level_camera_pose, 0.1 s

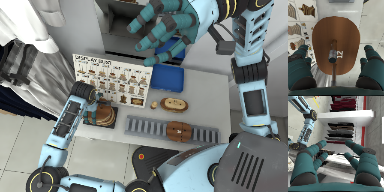R 22 240 182, -86 25 -45, -23 -97 -10, 44, tips 19 -30 131, 19 30 131, -19 30 131, -19 -30 131. L -172 800 217, -1 100 0, -15 0 -99, 112, tips 19 75 126, 19 -74 126, -19 -74 126, -19 74 127. Base. Camera 1006, 9 94 34, 100 -9 0
R505560295414525455477403490044t500500500i500500500m500500500r500500500 L457700304499600500485500401112t500500500i500500500m500500500r500500500 B500500500

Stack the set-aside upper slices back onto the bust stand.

R505560295414525455477403489045m500501500r500499500 L457698304499600500485500401112
